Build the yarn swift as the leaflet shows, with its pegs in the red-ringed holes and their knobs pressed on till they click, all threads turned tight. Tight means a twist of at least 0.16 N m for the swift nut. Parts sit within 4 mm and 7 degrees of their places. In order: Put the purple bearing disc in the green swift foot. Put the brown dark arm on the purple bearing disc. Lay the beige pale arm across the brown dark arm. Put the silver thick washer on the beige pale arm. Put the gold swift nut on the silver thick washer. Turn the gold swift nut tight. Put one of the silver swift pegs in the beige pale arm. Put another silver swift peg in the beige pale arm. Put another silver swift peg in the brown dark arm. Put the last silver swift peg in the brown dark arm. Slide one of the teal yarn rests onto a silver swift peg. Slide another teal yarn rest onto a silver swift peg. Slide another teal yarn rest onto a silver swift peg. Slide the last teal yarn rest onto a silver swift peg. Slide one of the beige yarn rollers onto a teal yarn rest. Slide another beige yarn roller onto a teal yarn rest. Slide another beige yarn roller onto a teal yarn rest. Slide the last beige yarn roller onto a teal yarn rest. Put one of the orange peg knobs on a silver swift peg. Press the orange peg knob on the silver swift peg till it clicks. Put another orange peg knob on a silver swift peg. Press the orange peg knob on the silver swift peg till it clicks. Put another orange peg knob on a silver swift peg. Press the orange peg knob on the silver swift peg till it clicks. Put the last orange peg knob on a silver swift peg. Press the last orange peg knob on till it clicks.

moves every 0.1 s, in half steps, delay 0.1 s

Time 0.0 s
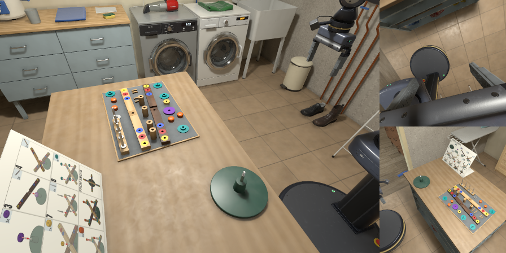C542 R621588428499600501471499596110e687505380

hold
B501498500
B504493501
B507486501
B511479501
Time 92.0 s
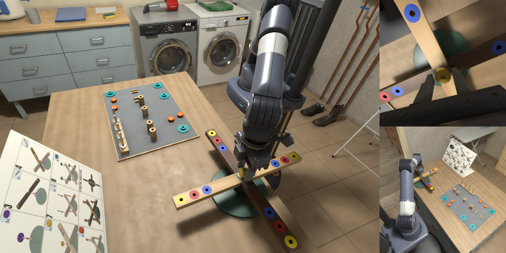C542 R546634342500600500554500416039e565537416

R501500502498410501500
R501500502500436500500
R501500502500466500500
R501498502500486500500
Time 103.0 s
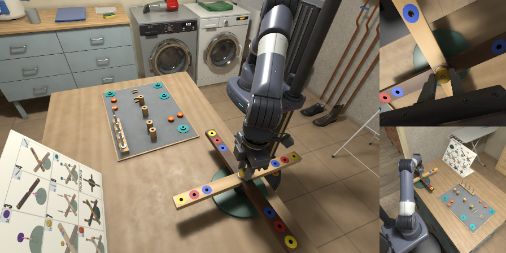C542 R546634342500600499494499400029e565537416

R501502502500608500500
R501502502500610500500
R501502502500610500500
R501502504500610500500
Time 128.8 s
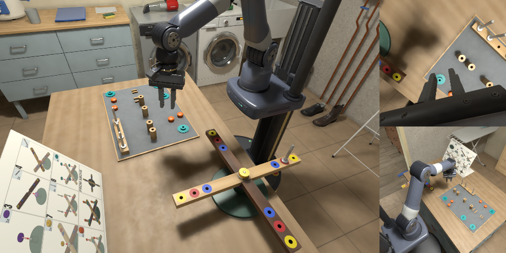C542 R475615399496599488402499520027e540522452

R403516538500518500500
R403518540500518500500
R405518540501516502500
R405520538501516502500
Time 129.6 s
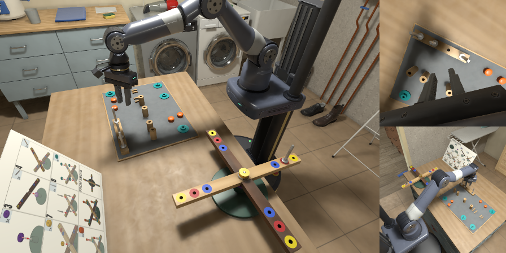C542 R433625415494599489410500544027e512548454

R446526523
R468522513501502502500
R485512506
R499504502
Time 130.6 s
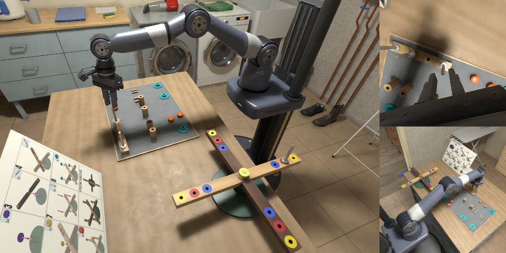C542 R424631418493599489412499547027e506558454

R502530501
R502552501
R502564501
R501558502
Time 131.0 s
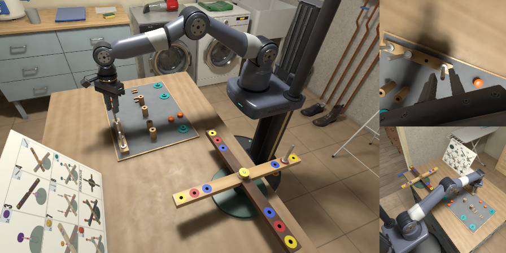C542 R424643418494599489412499547027e505561454

R501542502
R502520501
R502510501
hold
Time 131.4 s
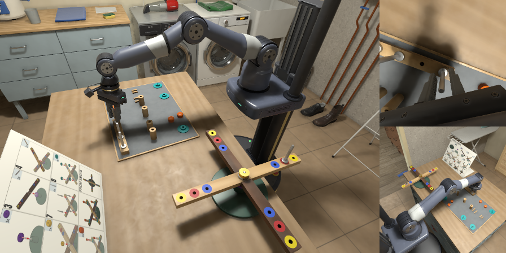C542 R424647418494599489412499547027e504564453

hold
R501498502500502500473
hold
R502498501
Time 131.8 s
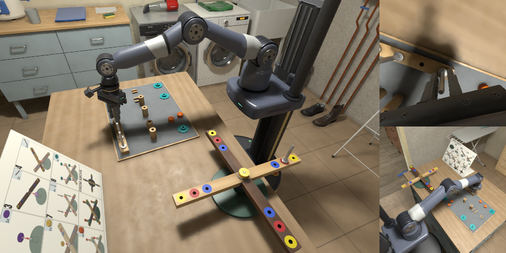C542 R424648418494599489412499547012e504564453

hold
hold
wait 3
R501482502
R504464499500498500500
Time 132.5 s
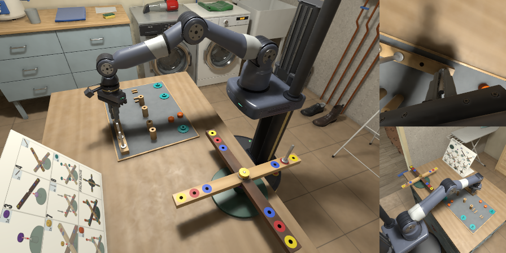C542 R424647418494599489412499547008e504563453

R517444487500494500500
R532434471500490500500
R544424455500486500500
R552428447500482500500
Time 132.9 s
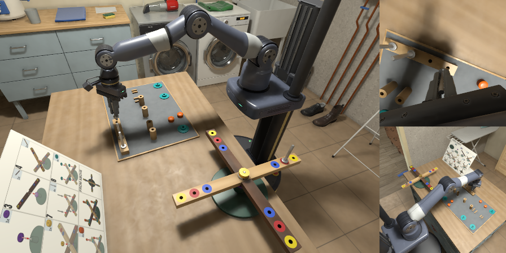C542 R429635413494599489409499542008e509554451

R557432441500478500500
R559436441499478498500
R561438440499480498500
R562438438500478500500
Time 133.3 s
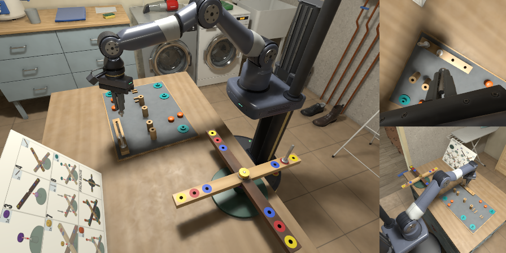C542 R441620400496599488404499528008e518545447

R564440435500478500500
R562442438499480498500
R559450441499480498500
R553458444498482501500
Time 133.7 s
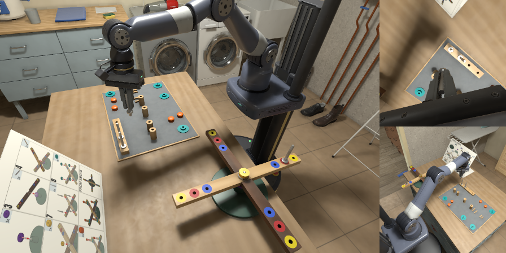C542 R454608386498599488401500512008e525540441

R543474458498488501500
R528486474500494500500
R514496490
hold
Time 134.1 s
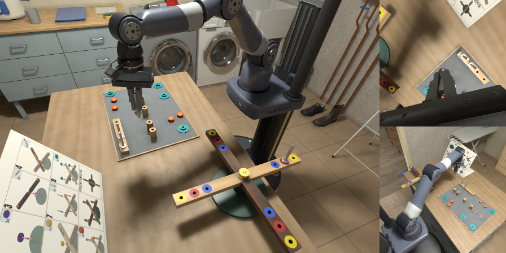C542 R462603378499599488400499504008e529538439

hold
hold
hold
B500501500
B499510500
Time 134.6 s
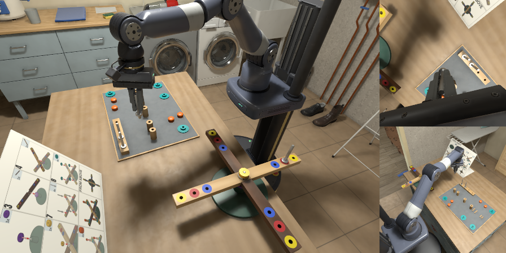C542 R463603378499599488400499504008e529538439

B498524500
B496534500
B496534501
R502498501 B497525501
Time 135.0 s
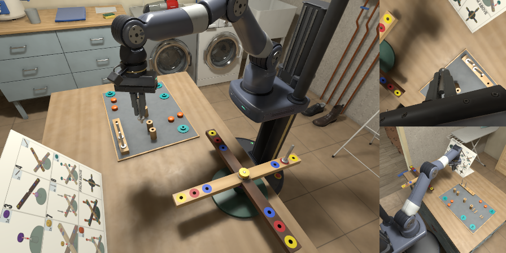C542 R469603366499599488400499504008e535538427

hold
hold
hold
hold
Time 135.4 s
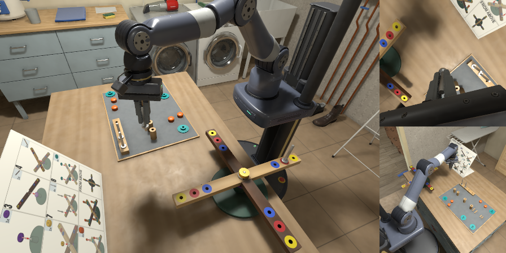C542 R469603365499599488400500504008e536538425

hold
hold
hold
R504482501
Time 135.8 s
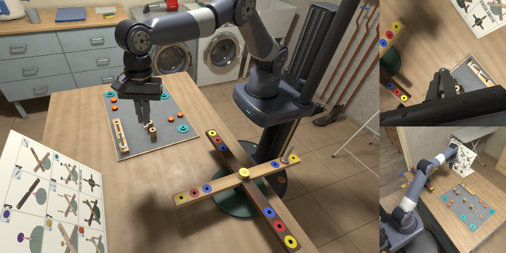C542 R470603364499599488400499504008e536538425

R511472493
R532480471500492500500
R555500448500484500500
R567518433500480500500
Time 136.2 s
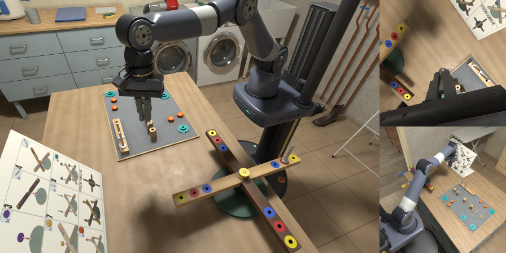C542 R476600357500599488400499498008e539538422

R570530430500476500500
R571540431498476501500
R571542431498476501500
R569542434498476501500
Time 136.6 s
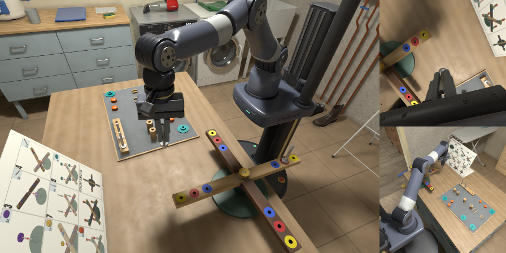C542 R491609342501599488402499480008e544540414

R567546434499476498500
R561546440499476498500
R553546449498478501500
R538536463498486501500
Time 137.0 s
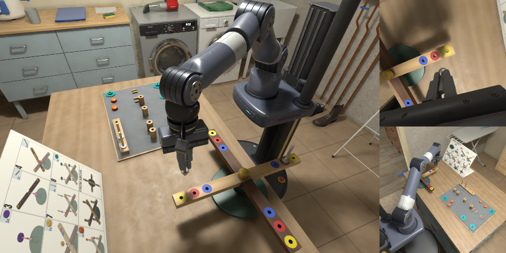C542 R504618329504599488406500465008e548546405

R523528479500492500500
R512516493
R504504501
hold
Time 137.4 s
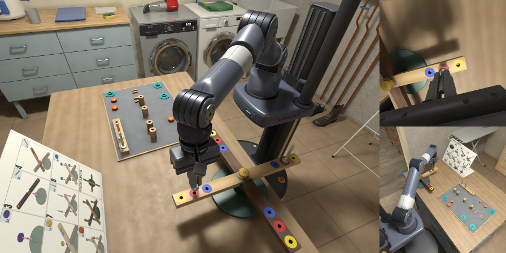C542 R508624325504599489408499460008e549549403

hold
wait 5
R501506504
R499514504
R499514504
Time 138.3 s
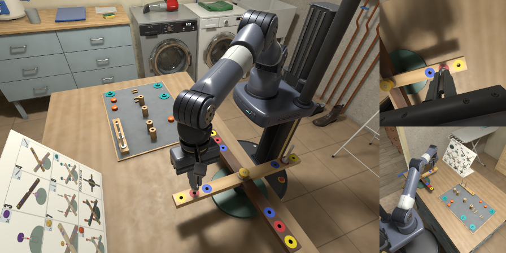C542 R508625325504599489408499460008e549549403

R501508502
hold
R501502504
R501504504
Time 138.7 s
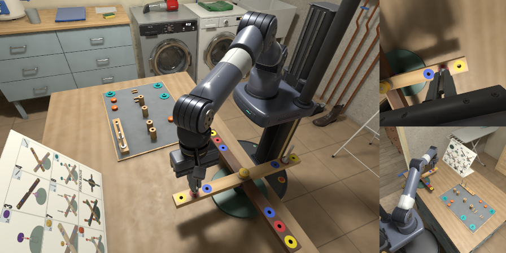C542 R508627325504599489408499460008e549550403

R501506502
R501508502
R501506502
R501506502
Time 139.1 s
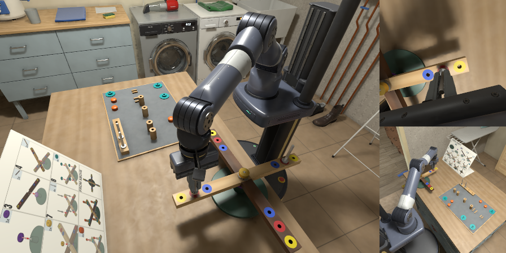C542 R508629325504599489408500460008e548550402

R501506504
R501506504
R501504502
R502504501
